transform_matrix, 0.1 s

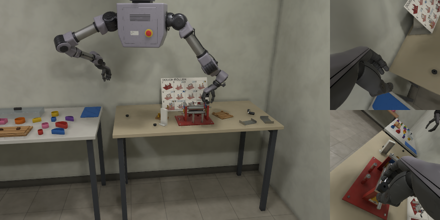R 298 -437 165, 0 0 -100, -23 97 0, 33, tips 15 23 125, 23 71 126, 5 71 125, -11 40 66, -27 38 60. L 318 385 311, 1 0 -100, -94 34 -1, 31, tips 15 -24 124, 23 -70 125, 5 -70 125, -13 -70 121, -33 -71 109. Base. Camera -1744 -383 822, 93 13 -34, 14 -99 0
right matrix: -0.974 -0.227 -0.001 0.298 -0.227 0.974 -0.001 -0.437 0.002 0.000 -1.000 0.165; gripper: 0.033; thumb: 0.015 0.023 0.125; index: 0.023 0.071 0.126; middle: 0.005 0.071 0.125; ring: -0.011 0.040 0.066; little: -0.027 0.038 0.060
left matrix: -0.336 -0.942 0.007 0.318 -0.942 0.336 0.003 0.385 -0.005 -0.005 -1.000 0.311; gripper: 0.031; thumb: 0.015 -0.024 0.124; index: 0.023 -0.070 0.125; middle: 0.005 -0.070 0.125; ring: -0.013 -0.070 0.121; little: -0.033 -0.071 0.109
base: 0.000 0.000 0.000

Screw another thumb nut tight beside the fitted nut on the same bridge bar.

right matrix: -0.976 -0.219 -0.001 0.298 -0.219 0.976 -0.001 -0.437 0.001 0.000 -1.000 0.165; gripper: 0.023; thumb: 0.015 0.028 0.125; index: 0.022 0.065 0.126; middle: 0.005 0.066 0.125; ring: -0.012 0.040 0.065
left index: 0.022 -0.070 0.125; middle: 0.005 -0.069 0.125; ring: -0.012 -0.070 0.121
